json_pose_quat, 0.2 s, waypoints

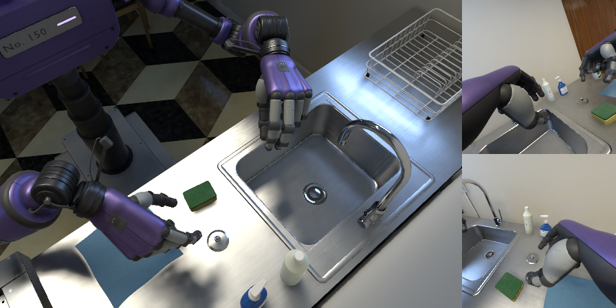R 853 20 307, 2 59 -80, 100 0 2, 62, tips 27 21 218, 26 142 220, 11 76 130, -18 71 115, -38 68 104. L 825 360 357, 42 -47 -78, -78 26 -57, 55, tips 26 -41 218, 42 -123 220, 11 -123 219, -17 -71 115, -37 -69 104. Camera 1231 -73 1232, -42 30 -85, 62 79 -3
{"right": {"position": [0.853, 0.020, 0.307], "rotation": [0.214, -0.670, -0.674, -0.228], "gripper": 0.062, "thumb": [0.027, 0.021, 0.218], "index": [0.026, 0.142, 0.220], "middle": [0.011, 0.076, 0.130], "ring": [-0.018, 0.071, 0.115], "little": [-0.038, 0.068, 0.104]}, "left": {"position": [0.825, 0.360, 0.357], "rotation": [0.051, -0.514, 0.791, -0.327], "gripper": 0.055, "thumb": [0.026, -0.041, 0.218], "index": [0.042, -0.123, 0.220], "middle": [0.011, -0.123, 0.219], "ring": [-0.017, -0.071, 0.115], "little": [-0.037, -0.069, 0.104]}}

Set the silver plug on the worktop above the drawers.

{"right": {"position": [0.844, 0.016, 0.312], "rotation": [0.220, -0.666, -0.679, -0.218], "thumb": [0.026, 0.020, 0.218], "little": [-0.037, 0.068, 0.104]}}
